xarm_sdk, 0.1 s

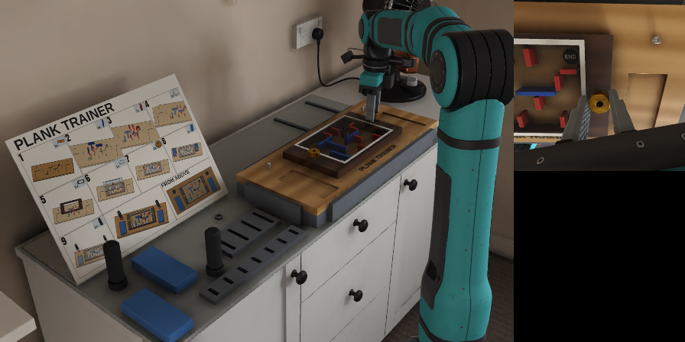R 644 -206 107, 1 0 -100, 62 -78 0, 26. Camera -564 661 792, 79 -35 -50, -42 -91 -3
arm.set_servo_cartesian([644.1, -205.6, 107.0, 180.0, -0.4, 38.4])
arm.set_gripper_position(202)

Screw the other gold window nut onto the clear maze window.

arm.set_servo_cartesian([643.5, -207.1, 105.7, 179.9, 0.1, 6.9])
arm.set_gripper_position(1)
